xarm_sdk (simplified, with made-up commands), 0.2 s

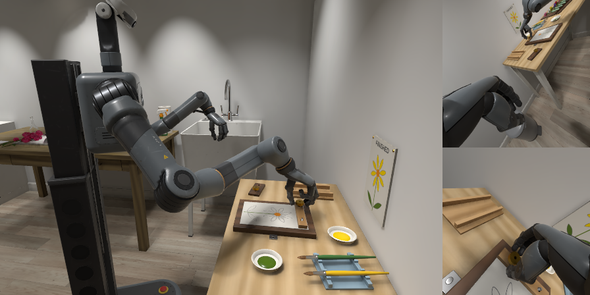R 634 -252 52, 0 1 -100, 97 -23 0, 31, tips 17 23 124, 26 70 124, 6 70 124, -13 40 66. L 491 362 140, 0 -1 -100, -64 77 -1, 14, tips 16 -31 124, 25 -62 125, 6 -62 125, -14 -62 121. Base. Camera 176 -990 487, 23 93 -28, 97 -24 -2
right.set_servo_cartesian([634.4, -251.8, 52.2, -179.8, -0.5, 76.5])
right.set_gripper_position(277)
right.move_thumb(16.6, 22.5, 123.6)
right.move_index(25.7, 70.4, 124.3)
right.move_middle(5.6, 70.3, 124.3)
right.move_ring(-13.1, 40.0, 66.2)
left.set_servo_cartesian([490.5, 361.8, 139.9, -179.4, -0.4, -140.0])
left.set_gripper_position(122)
left.move_thumb(16.3, -31.4, 123.9)
left.move_index(24.8, -61.8, 124.8)
left.move_middle(5.6, -61.6, 124.8)
left.move_ring(-13.9, -61.9, 120.9)
base.move(0.0, 0.0, 0.0)

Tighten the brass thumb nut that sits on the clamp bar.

right.set_servo_cartesian([635.3, -251.8, 52.6, -180.9, -0.4, 76.5])
right.set_gripper_position(282)
right.move_thumb(16.6, 22.6, 123.6)
right.move_index(25.6, 71.1, 124.8)
right.move_middle(5.6, 70.4, 124.2)
right.move_ring(-13.1, 40.1, 66.5)
left.set_gripper_position(123)
left.move_thumb(16.4, -31.5, 123.9)
left.move_index(24.4, -61.8, 124.8)
left.move_middle(5.6, -61.5, 124.8)
left.move_ring(-14.3, -62.5, 120.8)
